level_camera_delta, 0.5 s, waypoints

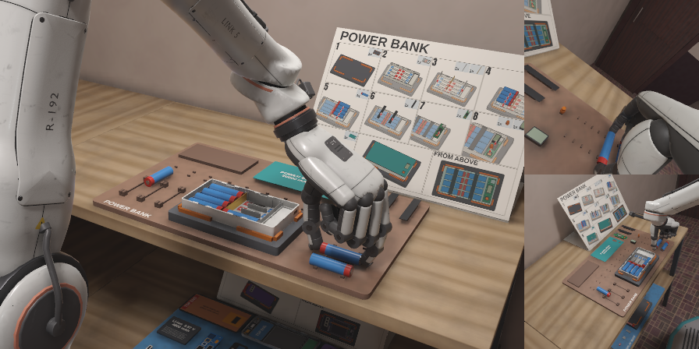R 143 494 801, 0 100 0, 88 -1 -48, 39, tips 22 24 177, 21 108 178, 9 62 105, -14 57 94, -31 55 84. Camera 527, 2 43 90, 100 -4 0

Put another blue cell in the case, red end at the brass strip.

R500500500500500500483t500511499i501489499m500499491r500500492l502501494
